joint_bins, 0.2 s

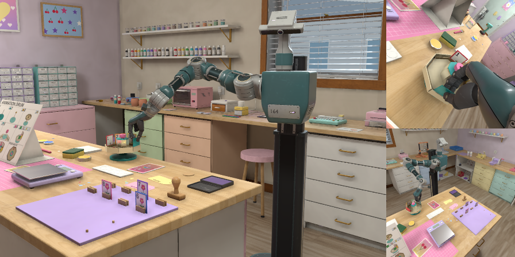R joints 57 119 -82 113 50 -64 100, 250 -641 104, 0 -7 -100, 10 -99 7, 2, tips 16 38 124, 24 54 125, 6 54 125, -10 43 56, -22 41 51. Torso joints 630. Base. Camera 1744 473 459, -87 -47 -16, -48 88 0

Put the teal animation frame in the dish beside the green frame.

128 128 128 128 128 128 128 37 128 122 129 128 134 129 128 135 128 128 128 131 128 127 130 128 128 128 128
